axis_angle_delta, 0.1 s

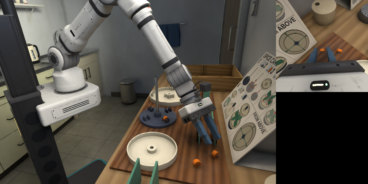R 224 -665 74, -13 -66 -74, -98 19 0, 32. Base. Camera -226 -860 428, 60 71 -38, 74 -67 -8

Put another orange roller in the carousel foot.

position: -0.1 -0.2 -0.9
base: 0.0 0.0 0.0
